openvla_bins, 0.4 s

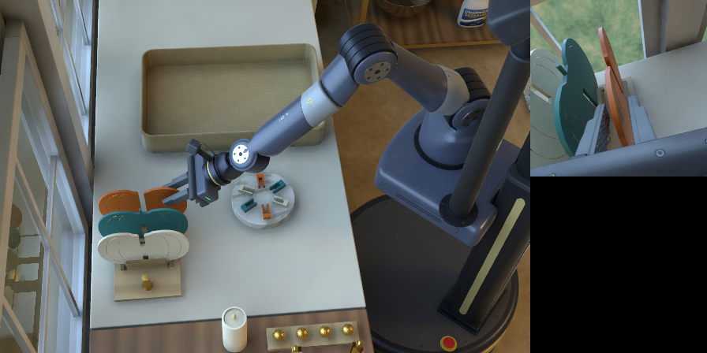R -216 41 1829, -82 38 42, -10 -83 55, 25. Base. Camera 1673, 2 -56 -83

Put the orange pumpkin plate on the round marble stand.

116 133 134 128 128 128 45 128 128 128
